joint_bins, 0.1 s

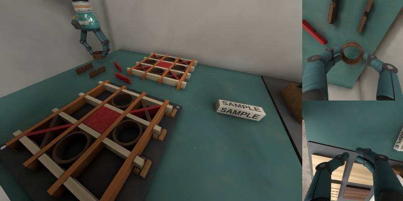R joints 87 53 -77 130 85 -84 64, 313 -101 920, 0 1 -100, 86 51 0, 15, tips 0 -17 145, 12 15 147, -12 16 146. L joints 85 95 -107 79 113 -59 -66, 394 598 874, 2 0 -100, -52 85 -1, 50, tips 0 33 145, 12 -34 146, -12 -34 147. Torso joints 480. Base. Head 42 42. Camera 170 56 1041, 55 50 -67, 67 -74 0

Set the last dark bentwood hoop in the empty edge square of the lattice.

128 128 128 128 128 128 128 31 128 128 128 128 128 128 128 128 128 130 130 130 129 127 124 129 72 128 128 128 128 128 128 128 128 128 128 128 128 128 128 128
